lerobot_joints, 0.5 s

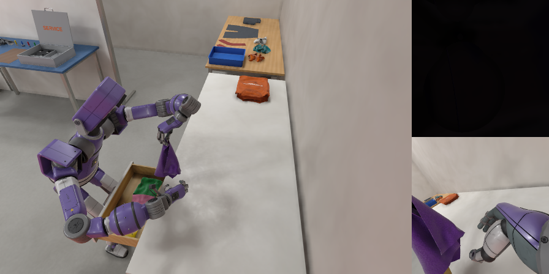R joints 102 48 -70 88 -52 52 -171, 540 -58 999, -44 71 -55, 85 53 0, 50, tips 15 14 124, 21 79 125, 4 80 125, -13 80 121. L joints 130 20 -62 62 136 -114 -68, 463 49 1178, -12 -12 -98, 72 68 -17, 0, tips 12 -43 125, 22 -49 125, 8 -55 128, -12 -47 122. Torso joints 374. Base. Camera 869 -733 1956, -19 73 -66, 96 27 2
{"right_j1.pos": 101.8, "right_j2.pos": 48.4, "right_j3.pos": -69.6, "right_j4.pos": 88.1, "right_j5.pos": -51.9, "right_j6.pos": 52.3, "right_j7.pos": -170.8, "right_grip.pos": 52, "right_thumb_x.pos": 15.1, "right_thumb_y.pos": 14.2, "right_thumb_z.pos": 124.3, "right_index_x.pos": 21.3, "right_index_y.pos": 79.1, "right_index_z.pos": 125.3, "right_middle_x.pos": 4.3, "right_middle_y.pos": 79.7, "right_middle_z.pos": 125.0, "right_ring_x.pos": -12.5, "right_ring_y.pos": 79.6, "right_ring_z.pos": 121.5, "left_j1.pos": 130.5, "left_j2.pos": 20.2, "left_j3.pos": -61.8, "left_j4.pos": 62.1, "left_j5.pos": 136.3, "left_j6.pos": -114.1, "left_j7.pos": -67.8, "left_grip.pos": 0, "left_thumb_x.pos": 12.2, "left_thumb_y.pos": -42.6, "left_thumb_z.pos": 124.6, "left_index_x.pos": 21.8, "left_index_y.pos": -49.0, "left_index_z.pos": 125.2, "left_middle_x.pos": 7.6, "left_middle_y.pos": -54.7, "left_middle_z.pos": 127.8, "left_ring_x.pos": -12.5, "left_ring_y.pos": -47.1, "left_ring_z.pos": 121.9, "t1.pos": 373.6, "forward.pos": 0.0, "left.pos": 0.0, "turn_left.pos": 0.0}

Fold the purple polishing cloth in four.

{"right_j1.pos": 100.9, "right_j2.pos": 49.8, "right_j3.pos": -69.1, "right_j4.pos": 88.4, "right_j5.pos": -51.6, "right_j6.pos": 51.2, "right_j7.pos": -170.4, "right_grip.pos": 52, "right_thumb_x.pos": 15.2, "right_thumb_y.pos": 14.9, "right_thumb_z.pos": 124.3, "right_index_x.pos": 21.3, "right_index_y.pos": 78.8, "right_index_z.pos": 125.3, "right_middle_x.pos": 4.3, "right_middle_y.pos": 79.7, "right_middle_z.pos": 125.0, "right_ring_x.pos": -12.5, "right_ring_y.pos": 79.3, "right_ring_z.pos": 121.5, "left_j1.pos": 130.3, "left_j2.pos": 23.3, "left_j3.pos": -61.6, "left_j4.pos": 63.5, "left_j5.pos": 134.4, "left_j6.pos": -109.9, "left_j7.pos": -63.3, "left_grip.pos": 0, "left_thumb_x.pos": 19.6, "left_thumb_y.pos": -80.0, "left_thumb_z.pos": 103.8, "left_index_x.pos": 18.2, "left_index_y.pos": -27.0, "left_index_z.pos": 113.6, "left_middle_x.pos": 4.7, "left_middle_y.pos": -38.8, "left_middle_z.pos": 119.6, "left_ring_x.pos": -12.5, "left_ring_y.pos": -47.3, "left_ring_z.pos": 121.9, "t1.pos": 373.5, "forward.pos": 0.0, "left.pos": -0.2, "turn_left.pos": 0.0}
